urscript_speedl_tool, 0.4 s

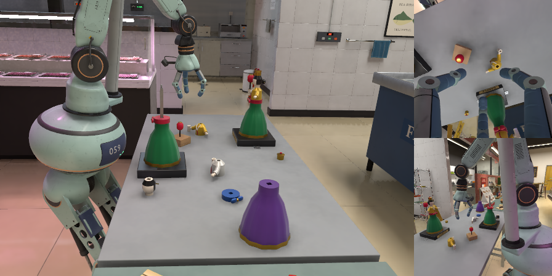R -61 287 1329, 8 100 6, 71 -10 70, 70, tips 0 -43 146, 37 21 147, -37 22 147. Base. Camera 476, 1 33 94, 100 -3 0

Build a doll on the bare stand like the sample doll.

speedl(in_tool([0.027, 0.134, 0.183, 0.18, 0.02, -0.09]), a=5)
rq_move(130)
set_thumb([0.000, 0.000, 0.000])
set_index([0.000, 0.000, 0.000])
set_middle([0.000, 0.000, 0.000])
set_base([0.000, 0.000, 0.000])
